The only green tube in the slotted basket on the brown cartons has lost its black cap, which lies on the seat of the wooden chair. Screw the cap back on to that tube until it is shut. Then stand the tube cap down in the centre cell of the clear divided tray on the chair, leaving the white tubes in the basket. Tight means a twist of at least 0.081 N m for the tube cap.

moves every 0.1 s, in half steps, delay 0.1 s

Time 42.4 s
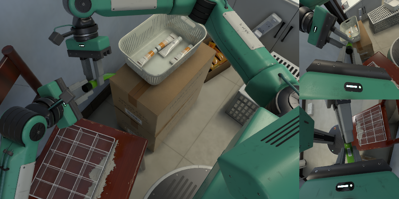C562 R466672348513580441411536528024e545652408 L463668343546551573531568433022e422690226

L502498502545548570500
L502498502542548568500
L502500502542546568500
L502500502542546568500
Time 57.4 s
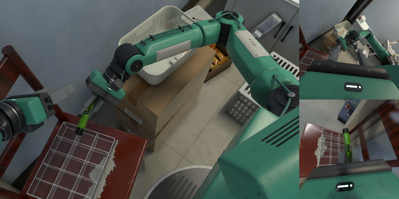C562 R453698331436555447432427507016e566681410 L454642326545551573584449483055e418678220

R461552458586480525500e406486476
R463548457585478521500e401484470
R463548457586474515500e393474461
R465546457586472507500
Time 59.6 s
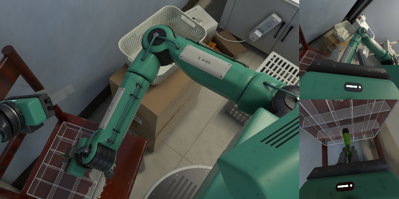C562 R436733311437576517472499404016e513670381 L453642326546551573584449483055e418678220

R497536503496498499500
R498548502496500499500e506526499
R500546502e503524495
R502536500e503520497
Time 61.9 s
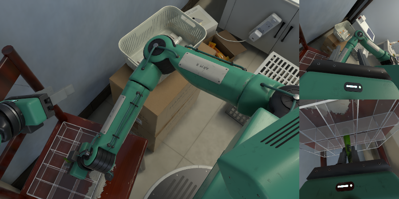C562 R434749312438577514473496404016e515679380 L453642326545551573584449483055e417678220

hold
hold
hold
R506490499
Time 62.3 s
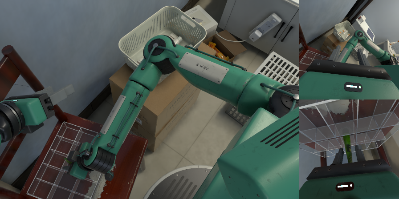C562 R434749311438577514473496404038e515679379 L453642326546551573584449483055e417678220

R512476497
R519456496
R529434493e504464519
R535420492e503454520
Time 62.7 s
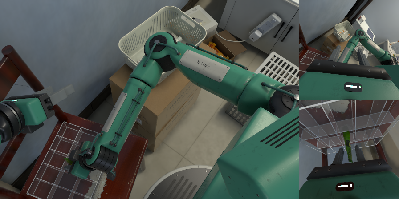C562 R438740310438577514473495404038e515675382 L453643326546551573584449483055e417678220

R537414491e502450518
R537420491
R531432493
R523452495
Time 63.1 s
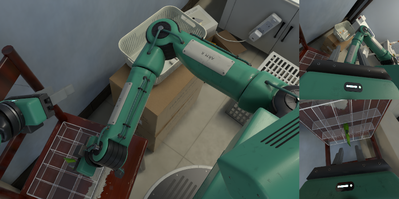C562 R446724309438577514473496404038e516665385 L454642326546551573584449483055e417678220

R514468497
R508482498
hold
hold
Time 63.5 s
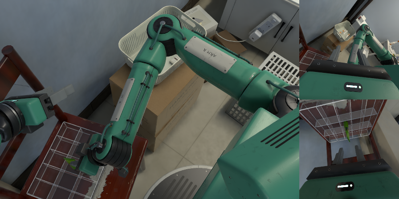C562 R448720308438577514473496404038e516663386 L453643326546551573584449483055e417678220

hold
hold
hold
hold
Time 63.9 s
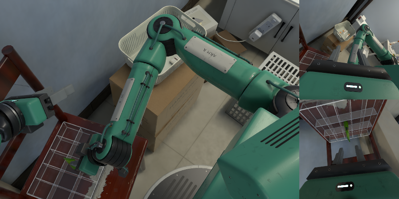C562 R448720308438577514473496404038e516663386 L454642326546551573584449483055e417678220

hold
hold
hold
hold
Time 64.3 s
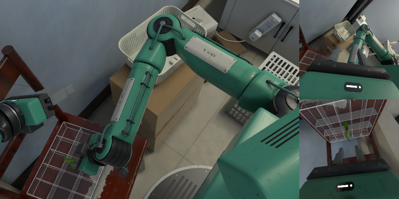C562 R448720308438577514473496404038e516663386 L454642326546551573584449483055e417678220

done
